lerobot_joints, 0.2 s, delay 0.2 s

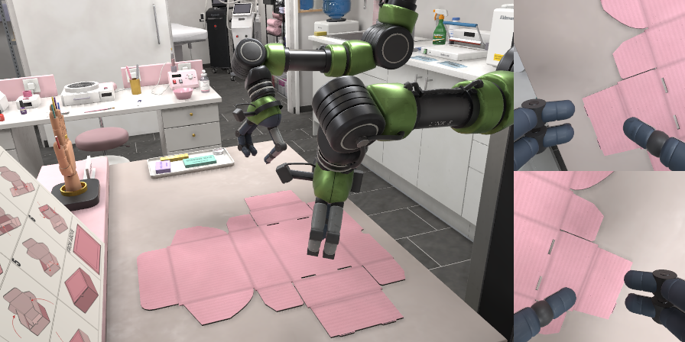R joints 4 11 85 35 -107 63, 539 -192 136, 17 -1 -99, 46 -89 9, 41, tips 0 -29 131, 12 29 132, -12 29 132. L joints 6 13 83 34 -105 61, 558 214 138, 19 4 -98, -42 -90 -12, 41, tips 0 29 129, 12 -29 131, -12 -29 131. Torso joints 824. Base. Camera 799 764 527, -24 -89 -39, -96 28 -5
{"right_j1.pos": 4.0, "right_j2.pos": 10.8, "right_j3.pos": 85.3, "right_j4.pos": 35.0, "right_j5.pos": -106.8, "right_j6.pos": 62.7, "right_grip.pos": 33, "right_thumb_x.pos": 0.0, "right_thumb_y.pos": -28.9, "right_thumb_z.pos": 130.6, "right_index_x.pos": 11.5, "right_index_y.pos": 29.5, "right_index_z.pos": 132.4, "right_middle_x.pos": -11.5, "right_middle_y.pos": 29.5, "right_middle_z.pos": 132.4, "left_j1.pos": 5.9, "left_j2.pos": 12.8, "left_j3.pos": 83.2, "left_j4.pos": 33.5, "left_j5.pos": -105.3, "left_j6.pos": 61.4, "left_grip.pos": 32, "left_thumb_x.pos": 0.0, "left_thumb_y.pos": 29.0, "left_thumb_z.pos": 129.4, "left_index_x.pos": 11.5, "left_index_y.pos": -28.9, "left_index_z.pos": 131.0, "left_middle_x.pos": -11.5, "left_middle_y.pos": -28.9, "left_middle_z.pos": 131.0, "t1.pos": 823.9, "forward.pos": 0.0, "left.pos": 0.0, "turn_left.pos": 0.0}

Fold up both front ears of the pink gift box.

{"right_j1.pos": 6.9, "right_j2.pos": -0.6, "right_j3.pos": 99.1, "right_j4.pos": 44.0, "right_j5.pos": -104.1, "right_j6.pos": 80.1, "right_grip.pos": 36, "right_thumb_x.pos": 0.0, "right_thumb_y.pos": -31.2, "right_thumb_z.pos": 130.1, "right_index_x.pos": 11.5, "right_index_y.pos": 30.7, "right_index_z.pos": 130.9, "right_middle_x.pos": -11.5, "right_middle_y.pos": 30.7, "right_middle_z.pos": 130.8, "left_j1.pos": 7.7, "left_j2.pos": -0.6, "left_j3.pos": 99.4, "left_j4.pos": 43.9, "left_j5.pos": -102.8, "left_j6.pos": 80.4, "left_grip.pos": 36, "left_thumb_x.pos": 0.0, "left_thumb_y.pos": 32.2, "left_thumb_z.pos": 129.6, "left_index_x.pos": 11.5, "left_index_y.pos": -30.4, "left_index_z.pos": 130.1, "left_middle_x.pos": -11.5, "left_middle_y.pos": -30.4, "left_middle_z.pos": 130.1, "t1.pos": 823.9, "forward.pos": 0.0, "left.pos": 0.1, "turn_left.pos": 0.0}
